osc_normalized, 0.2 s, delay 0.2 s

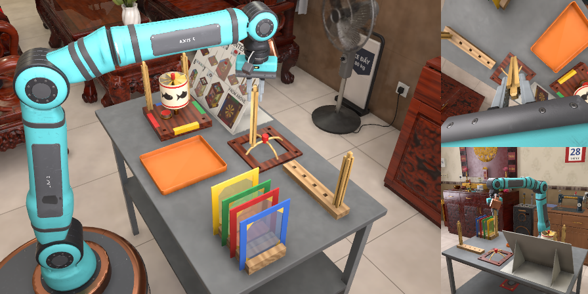R 608 -354 296, 0 0 -100, -56 83 0, 20. Base. Camera -209 -936 918, 58 51 -63, 65 -76 -1

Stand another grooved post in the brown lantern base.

[-0.044, 0.288, -0.005, 0.006, -0.010, -0.221, 0.85, 0.000, 0.000, 0.000]
